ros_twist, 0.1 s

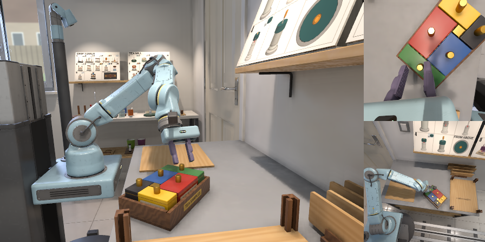R 403 -372 90, 12 -53 -84, -97 -23 0, 34. Base. Camera 333 -955 291, 14 98 -16, 99 -15 -2

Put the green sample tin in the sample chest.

twist: {linear: {x: 0.002, y: -0.002, z: 0.182}, angular: {x: 0.00, y: 0.00, z: 0.00}}
gripper: {position: 0.034}
cmd_vel: {linear: {x: 0.000, y: 0.000}, angular: {z: 0.00}}
